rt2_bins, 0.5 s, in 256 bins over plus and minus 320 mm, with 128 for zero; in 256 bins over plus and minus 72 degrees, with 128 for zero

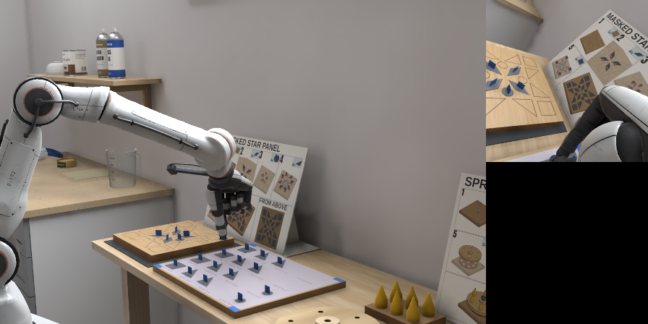R 623 -192 82, 10 5 -99, 88 46 11, 0, tips 22 56 176, 24 73 178, 9 64 90, -14 60 80, -31 59 72. Base. Camera -714 -1311 563, 78 61 -17, 61 -79 -3

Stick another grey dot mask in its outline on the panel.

0 147 182 127 128 128 169 254 128 128 128 128 128 128 128 128 128 128 128 128 128 128 128 128 128 128
